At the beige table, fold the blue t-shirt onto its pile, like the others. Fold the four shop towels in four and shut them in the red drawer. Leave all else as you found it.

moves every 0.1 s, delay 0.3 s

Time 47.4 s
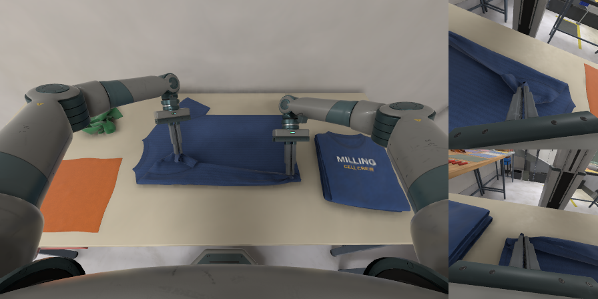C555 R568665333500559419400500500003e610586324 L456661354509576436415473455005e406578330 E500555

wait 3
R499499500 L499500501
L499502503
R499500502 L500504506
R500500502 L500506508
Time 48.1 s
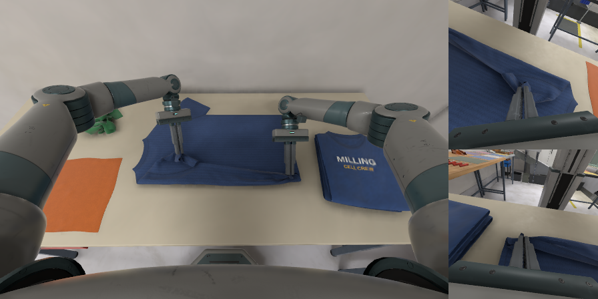C555 R568666333500558418400500499003e609586325 L456662355509577437415473455005e408579331 E500555

R500500502499500499500 L500505508500501500500
R500500502499500499510 L500504506500501500508
L500502504
hold
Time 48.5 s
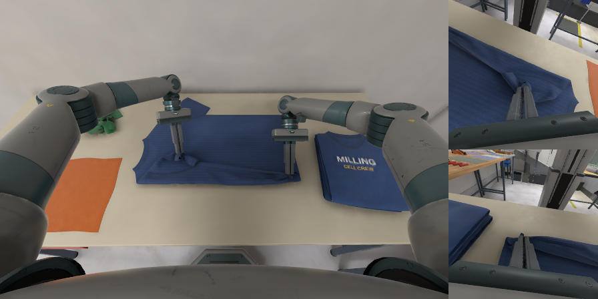C555 R567666334500558418400500499003e608586325 L456664357509577437415473455005e410580331 E500555

hold
hold
hold
hold
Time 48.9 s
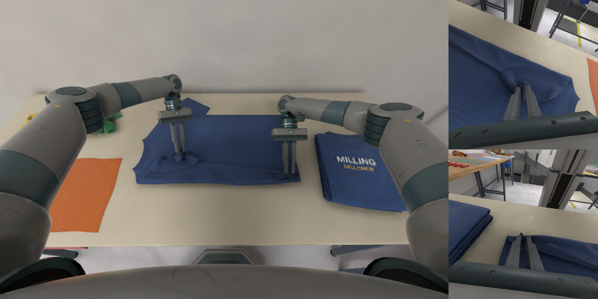C555 R567666334501557418400500499013e606587325 L456665359508577436415473456013e413581332 E500555

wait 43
R500499499501500500513 L500499498500500500513
hold
hold
R500499499500500500500
hold
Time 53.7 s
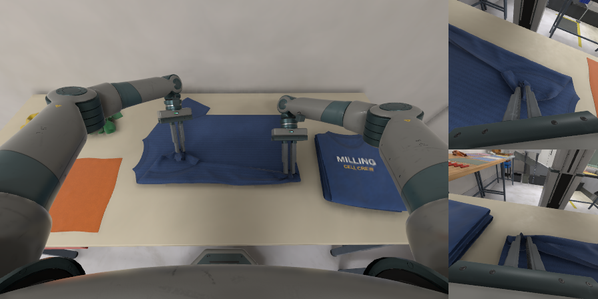C555 R567666334501557418400500499026e606587326 L456665359508577436415473456013e413581332 E500555

hold
R499499498500500500513 L500499499500500500513
hold
hold
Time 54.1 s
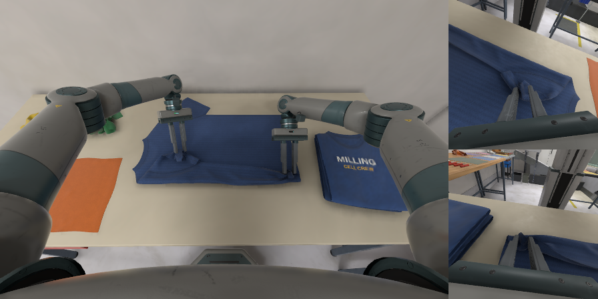C555 R568666335501557418400500499026e606587325 L456665359508577436415472456026e413581332 E500555

hold
R500499500 L499499499500500500503
R500498504502500500500 L499498504502500500500
R500497510505500500508 L498497510504501499505
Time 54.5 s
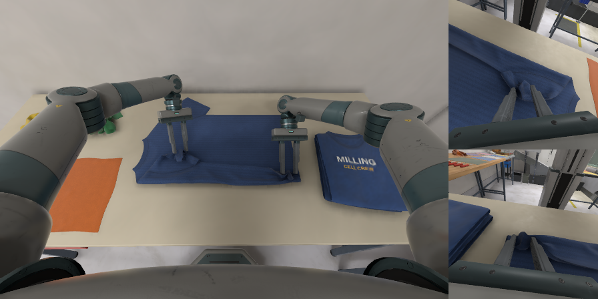C555 R567666334501557418400500499039e607587325 L456665359508577436415472456039e413581332 E500555

R500494519509500500500 L498494520508503499500
R501492527512500500503e499483507 L497492527511504498503
R501489534517500500500 L497488531515506498500e500483505
R501487539520500500500 L497486531517507498500e494478504
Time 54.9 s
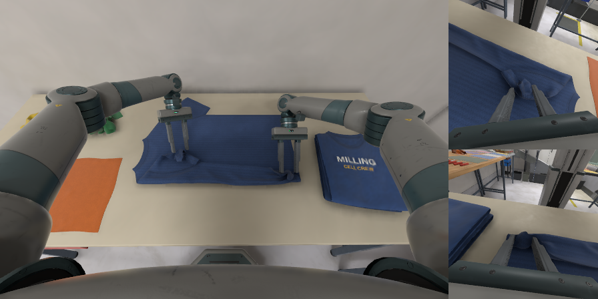C555 R567666336501559419400500499047e606586326 L456665361508578438414474455047e413581332 E500555

R501484541523500500500 L497483530519509498500
R501482541524500500500 L496483527520510498500
R502481539525500500500 L497481524520511498500
R502480538525500500500 L497481522520512498500
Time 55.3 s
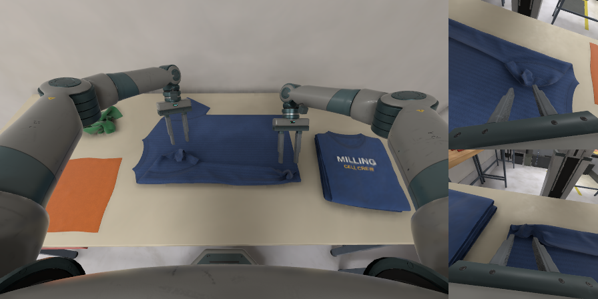C555 R568663347501572431400500499050e608580327 L455661370507586450411482458050e412576333 E500555

R502479536525500500500 L497480519519513498500
R502478534525500500500 L498480516519513499500
R502477529524500501500 L498481511517513499500
R502479524521500501500 L499483507515512499500
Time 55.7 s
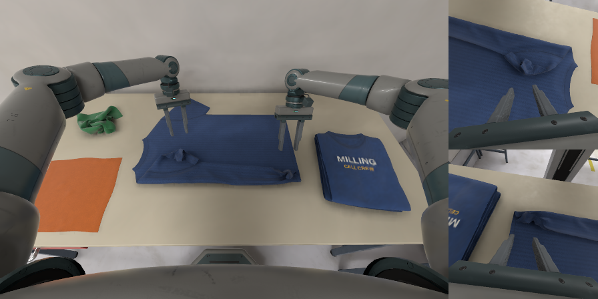C555 R568657359501587451400501499050e614571326 L454656378503595468407491466050e406568332 E500555

R501482517517500501500e516483492 L499486504512510499500
R501487512512500500500e509489495 L499489501509507500500
R500491507508500500500e504493498
Re502496499 L499496500503502500500
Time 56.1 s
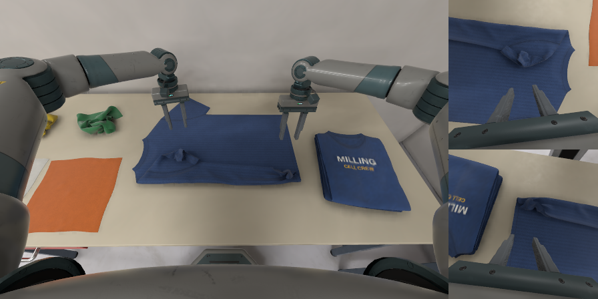C555 R569651368500596474400500499050e622564323 L454651382501599485403497478050e399563330 E500555

hold
L500499499
hold
hold
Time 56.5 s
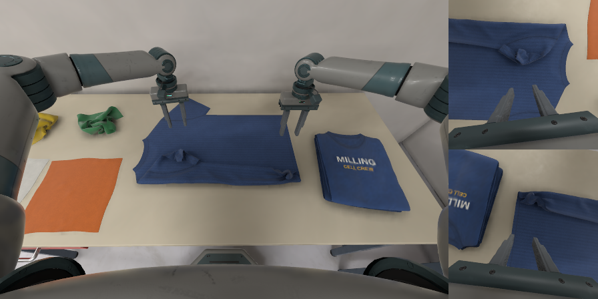C555 R569649371500598482400500500050e625561322 L453649383500600491402499482050e396561329 E500555

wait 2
R500500494501500500500 L501499493501503500500
R500500488503500500490 L502499486501506500500
R500502479506500500500 L504500474503510500500
R500503470508500500486 L506501464504514500496e485498492
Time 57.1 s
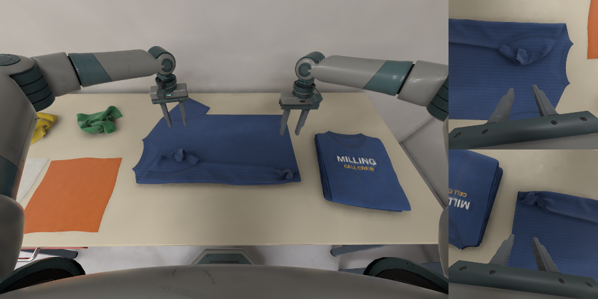C555 R569648371500598482400500500050e625560321 L453648383500600491402499482050e395560329 E500555

R500506460510500500500 L508504454505518499500e480498489
R500508452510500500489 L509506447505522499496e481498489
R499511447509500501500 L509509443504523499500
R499513444508500501496 L509510442503523499500
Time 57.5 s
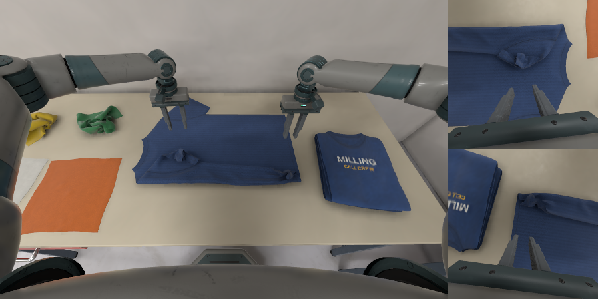C555 R569649366500599487400500499029e629560318 L455649377500600494400499491047e392560327 E500555

R499515441 L508513442502523499500
R499517438 L507516442501523499500
R500520439 L505521445500521500500
R500523443 L505526451499518500500
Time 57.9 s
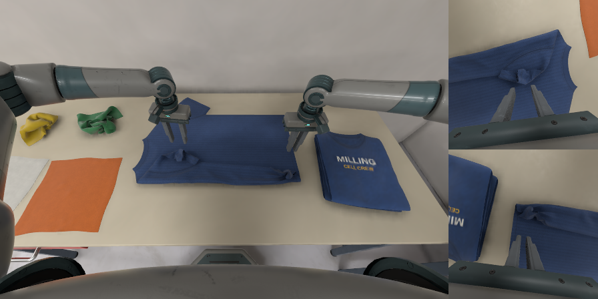C555 R569653352500600498400500500014e639562310 L457652361499600499401499514043e385560324 E500555

R500527457 L503530464499513500500e501517498
R500529473 L501534476
R499527486e497513500 L500531488
R499522493 L500527494
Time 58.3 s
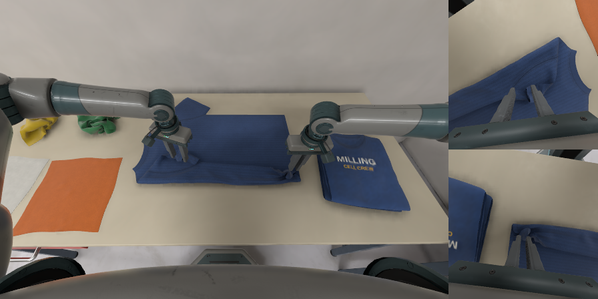C554 R569659334500600500400500499014e645566303 L460657345500600501407499536043e382564321 E500555

R499515498 L500517500
R500508502 L501510504
R500504506 L502504510
R500502509 L503502517
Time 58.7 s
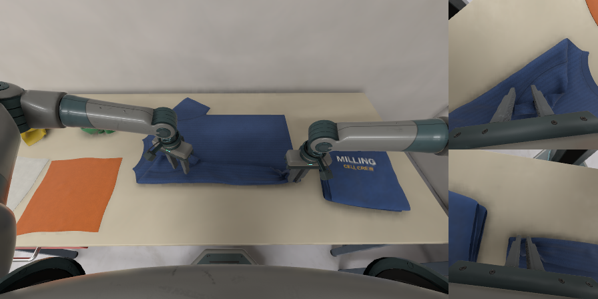C554 R569667327500600500400500500014e645571301 L460667339500600500409500542043e383569321 E500555

R499502513 L504501523
R500502516 L504501528
R500501517 L505501531
R500501517 L506500532501500500497
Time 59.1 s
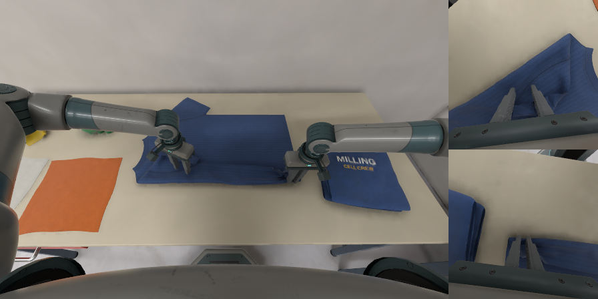C554 R569669329500600500400500500014e644572302 L460670342500600500409500542043e384571321 E500555

R500501517 L507500532e516498510
R500500517 L506499532e518498511
R501500517 L507499532e519498511
R501500517 L506499533
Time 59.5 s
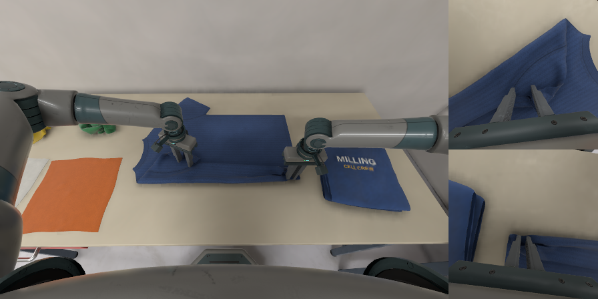C555 R570670334500600499400500499014e643572303 L462671351500600499409500542041e388571324 E500555

R501500518 L506499532
R501500519 L505500533500500500503
R501500521 L504500533
R501499523 L503499534500500500497
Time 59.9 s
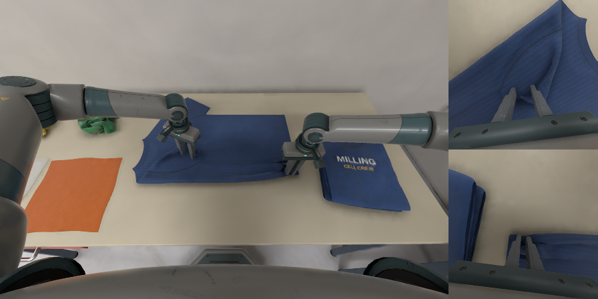C555 R570671339500600499400500499014e641572305 L464671361500600500409500542040e393570327 E500555

R500499525 L502499536
R500499526e488497513 L502499536
R500499527 L501499534
R500499527501500500504 L501498531
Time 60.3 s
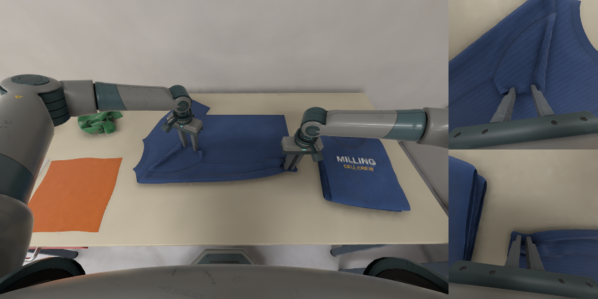C555 R570671345500600499400500500014e639572307 L465671371500600499409500542042e399571329 E500555

R501497527501499499500 L499497525e518500507
R501494526501497500504 L499494520501501500500
R501488525500495500500 L498489517501503500503
R501483524500492500504 L497483514501505500500
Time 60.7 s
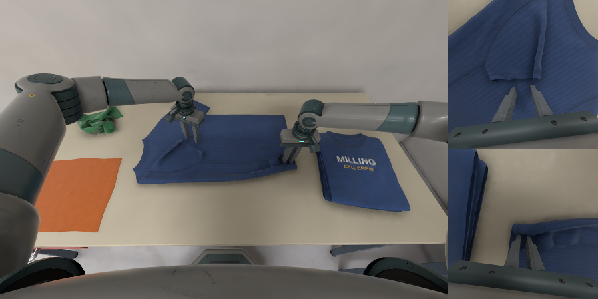C555 R570671354500600499400500499018e636571310 L466671382499600499409500542040e405572331 E500555

R501477523500489500500 L497477512501507499500
R500473521501487500503 L496473510501509500500
R500471519501486500500 L495471507500510500500
R500472516500486500500 L495472505500509500500
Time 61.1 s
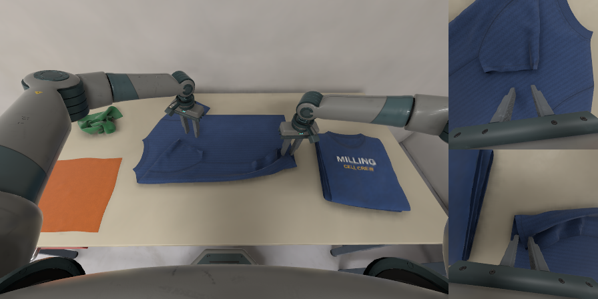C555 R571669362500600499400500495026e633570313 L465669388499600499410500544043e408571333 E500555

R500477512500489499500 L495477502500508500500
R500481510500491500500 L496482501500506500500
L497488500
hold
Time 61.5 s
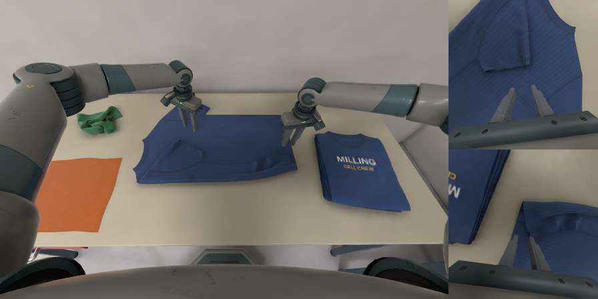C555 R571661368500600500402500481029e632566315 L464661391500600500415500552043e407567333 E500555

hold
hold
hold
R500499490500502499500
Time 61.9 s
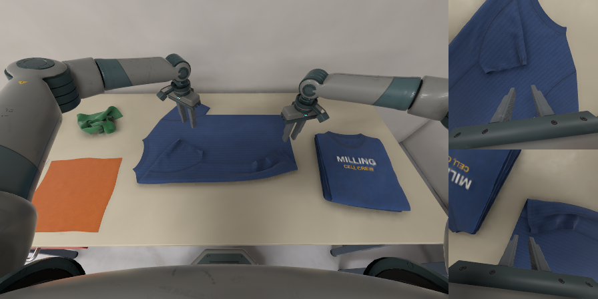C555 R571656370499600500404499474029e632564316 L464656391500600500418500557043e406564333 E500555

R500500481500506499500e506498495
R501502467501510499500e512498490
R501505458501513500500 Le503499501
R500510454500514500500
R501515457500513500500
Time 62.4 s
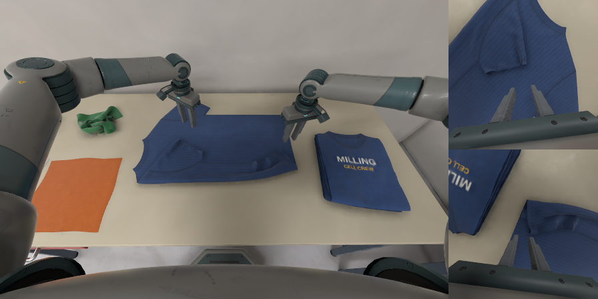C555 R571656369500600500403500475029e633563315 L464656391500600500418500557043e406564333 E500555

R500522463500512500500
R500528471500510500500
R499530479500508500500
R499527486
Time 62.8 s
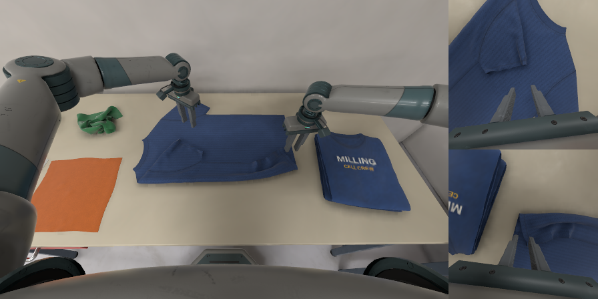C555 R572659357500600501401500489029e638564310 L463656391500600500418500557043e406563334 E500555

R500519491
hold
hold
hold
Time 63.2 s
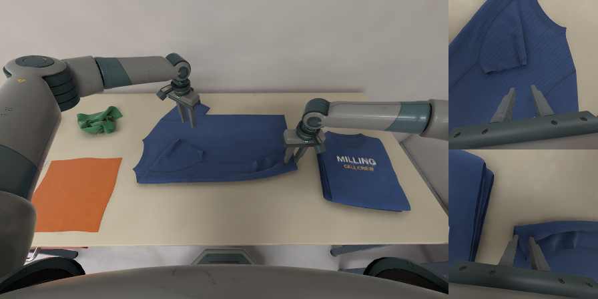C555 R572668349501600501400501498029e639569308 L463656391500600500418500557043e406563333 E500555

hold
hold
hold
R499500499
hold
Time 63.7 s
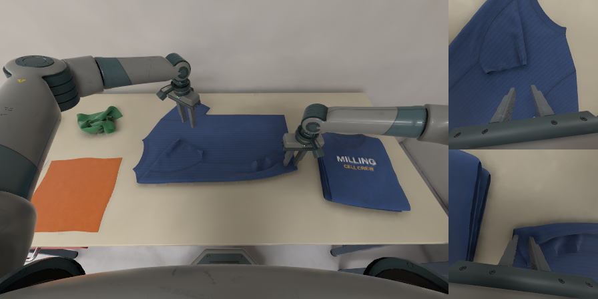C555 R572670348500600501400500499029e639570307 L463656391500600500418500557043e406563333 E500555

R499501499
R500501495
R501501490
R501500486
R501500484
R501500483
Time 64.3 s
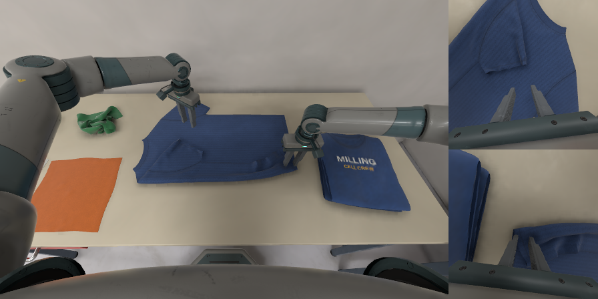C555 R572671348500600501400500499029e639571307 L463656391500600500418500557043e406563333 E500555

R501501483
R501501483
R501501483
R501501484
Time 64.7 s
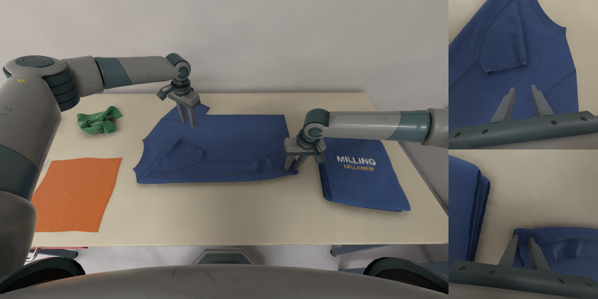C555 R572671344500600501400500499029e641571305 L463656391500600500418500557043e406563334 E500555

R501501484
hold
R500500492
hold
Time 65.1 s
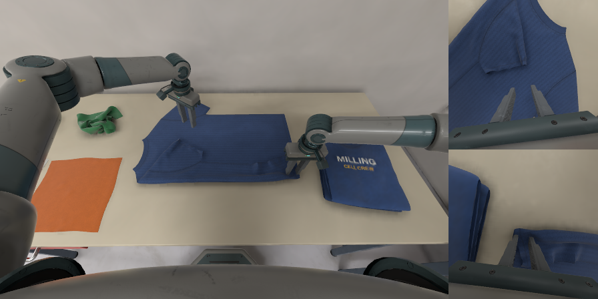C555 R573672339500600501400500499029e643572303 L463656391500600500418500557043e406563334 E500555

hold
hold
hold
hold
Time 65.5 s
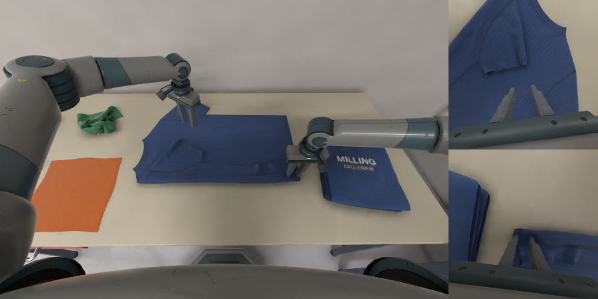C555 R573672336500600501400500499029e644572302 L463656391500600500418500557043e406563334 E500555

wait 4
R500490500499499500500
R500480501499498500500
R500470503499494500500
R500465507500491500503
R500466511500487500500
R501470516500484500503
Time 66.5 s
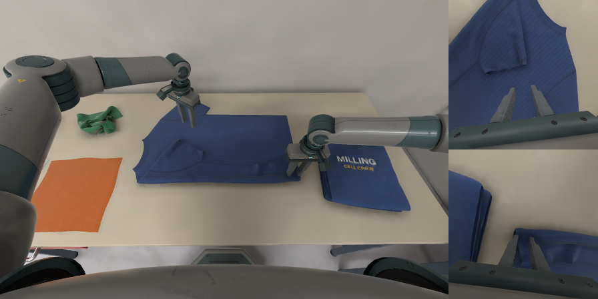C555 R573669337500600500400500498029e644571302 L463656391500600500418500557043e406563333 E500555

R502475521499482500500
R502479526500480500500
R502483531500478500500e490486514
R502487534500476500500
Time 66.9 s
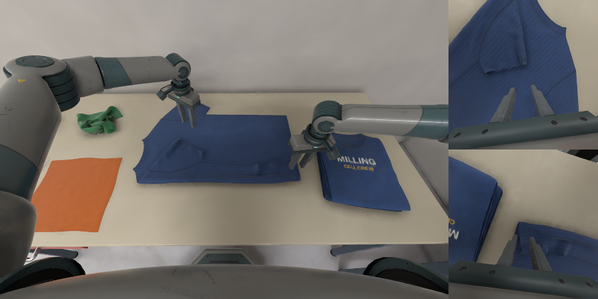C555 R574659340500600500401500484033e645566302 L463656391500600500418500557043e406563334 E500555

R502491532500478500500
R502494527500482500500
R501496518500488500500
hold
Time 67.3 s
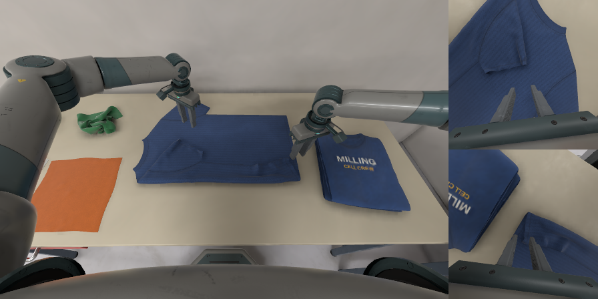C555 R574655350500600499407500462033e643562305 L463656391500600500418500557043e406563334 E500555

hold
R500499500501499500500
hold
hold
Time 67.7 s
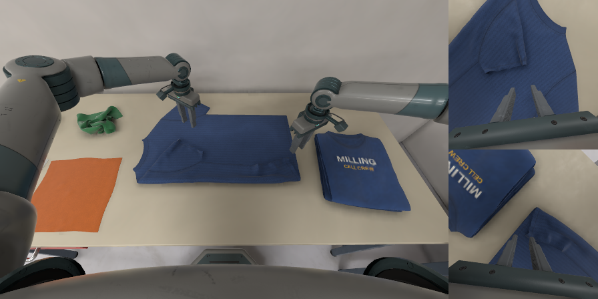C555 R575654355500600499413499450033e641561308 L463656391500600500418500557043e406563333 E500555

R499499499 B501500500
B507500500
B518500500
B526500500
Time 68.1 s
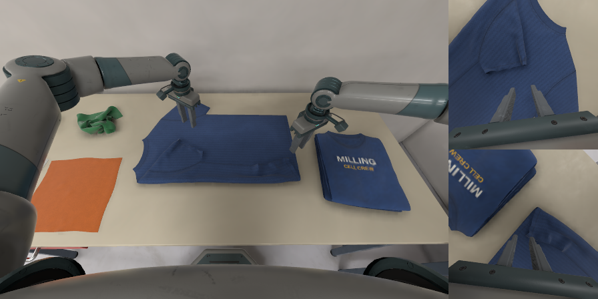C555 R575654356500600500414500450033e641561308 L463656391500600500418500557043e406563333 E500555

B526500500
B517500500
hold
hold
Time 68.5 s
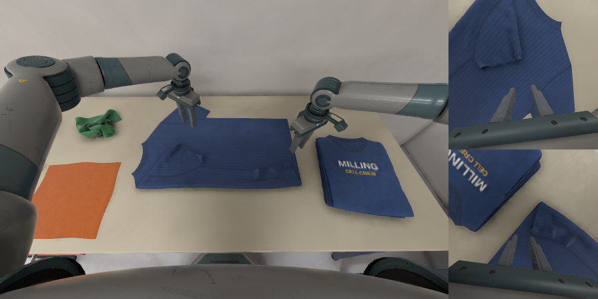C554 R575654356500600500414500450033e640561307 L463656392500600500418500557043e406564333 E500555

hold
hold
hold
hold
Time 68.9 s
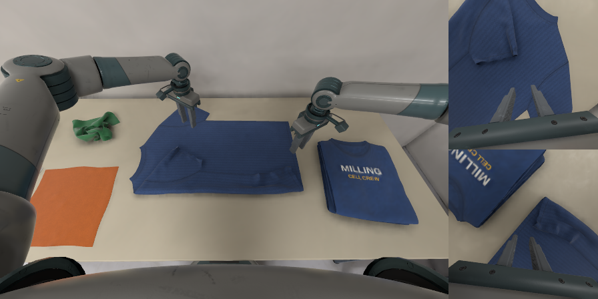C555 R575653355500600500414500450033e641560308 L463655391500600500418500557043e405563333 E500555

hold
hold
hold
hold
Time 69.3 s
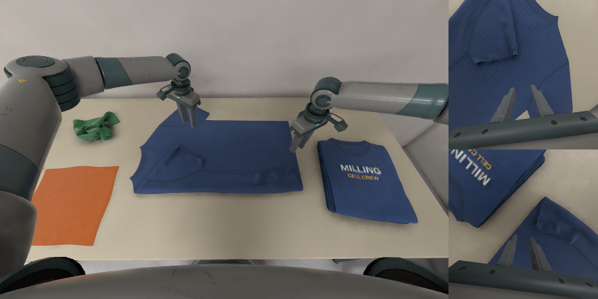C555 R575654356500600499414500450033e640561307 L464656391500600499418500557043e406563333 E500555

hold
hold
R500499501500498500500 L499499501
R500498504500496500500 L499498503501500499500
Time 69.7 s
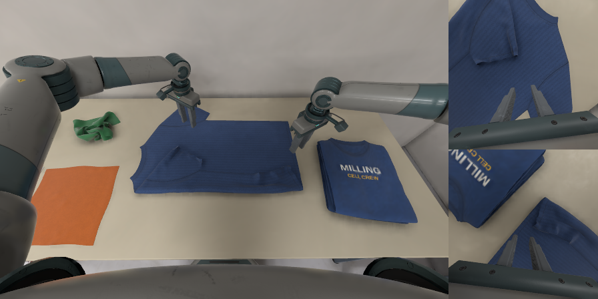C555 R575654356500600500414500450033e641561308 L463656391500600500418500557043e406563334 E500555

R501498509500492500500 L499498507503500498500
R502499514500488500500 L499499512504500497500
R502499520500485500500 L498500517505500497500
R503499524501482500500 L498500521505500496500
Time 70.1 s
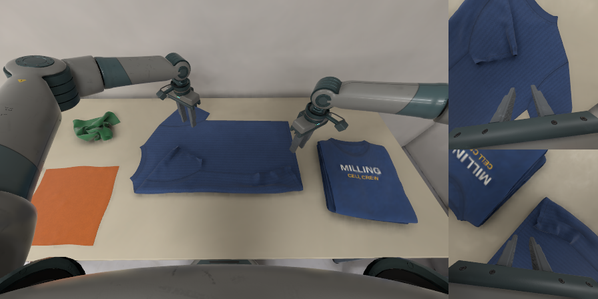C555 R575654356500600500415500448033e641561308 L463656392500600500418500557043e406563334 E500555

R503499528501480500500 L498500523506500496500
R504500529501479500500 L497500525506500496497
R503500530500479500500 L497500526507500495500
R503500531500479500500 L496501527507500495500
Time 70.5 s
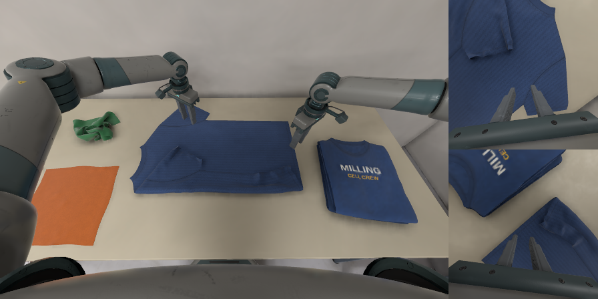C555 R576654363500600499424499435033e639561310 L463656397503600505418500557043e406564333 E500555

R503500532501478499500 L496501528508500495500
R503501532501478499500e480500517 L495501528508500495500
R503501533501478500500 L495501529508500495500
R503501534501479500500 L495502529508500495500
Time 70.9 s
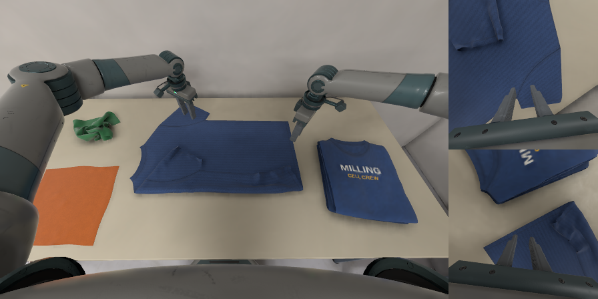C555 R577654372499600499440499420033e635561313 L462656406508599511418500557040e406566333 E500555

R503503536501478500500 L495502531508500495500e510509502
R503505539501477500500 L494504532509500494500e509510502
R503510543501475500500 L493507534510500494500
R503514545501474500500 L492511535510500493500
